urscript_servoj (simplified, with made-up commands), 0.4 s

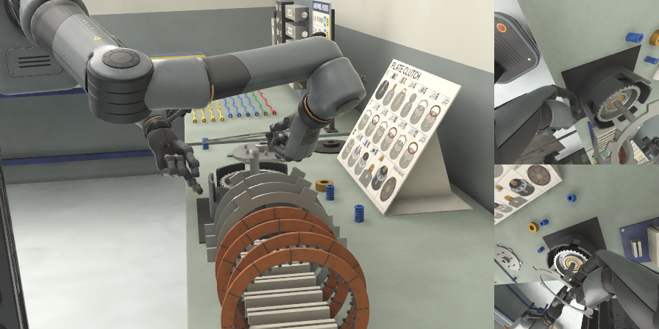R joints 18 65 -15 91 117 -97 90, 472 -282 195, -31 95 -5, 1 -5 -100, 0, tips 17 38 123, 24 52 125, 6 50 124, -14 43 57. L joints 34 48 -76 114 -127 19 -10, 334 -115 105, 19 -98 7, -2 7 100, 0, tips 35 -78 95, 30 -110 121, 6 -40 65, -13 -38 59. Torso joints 735. Base. Camera 66 -1380 493, 29 91 -29, 95 -31 -4
right: servoj([0.3070, 1.1336, -0.2592, 1.5945, 2.0460, -1.6890, 1.5650])
right: rq_move(255)
right: set_thumb([0.017, 0.038, 0.123])
right: set_index([0.024, 0.052, 0.125])
right: set_middle([0.006, 0.050, 0.124])
right: set_ring([-0.014, 0.043, 0.057])
left: servoj([0.5970, 0.8446, -1.3260, 1.9942, -2.2142, 0.3241, -0.1749])
left: rq_move(255)
left: set_thumb([0.035, -0.078, 0.095])
left: set_index([0.030, -0.110, 0.121])
left: set_middle([0.006, -0.040, 0.065])
left: set_ring([-0.013, -0.038, 0.059])
set_torso([0.735])
set_base([0.000, 0.000, 0.0000])

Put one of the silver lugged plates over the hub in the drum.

right: servoj([0.2530, 1.1153, -0.2667, 1.6240, 1.9672, -1.5896, 1.4961])
right: set_thumb([0.023, 0.077, 0.101])
right: set_index([0.022, 0.031, 0.114])
right: set_middle([0.006, 0.034, 0.113])
right: set_ring([-0.013, 0.043, 0.057])
left: servoj([0.5963, 0.8452, -1.3256, 1.9952, -2.2153, 0.3246, -0.1750])
left: set_thumb([0.035, -0.077, 0.095])
set_base([0.000, 0.000, -0.0001])
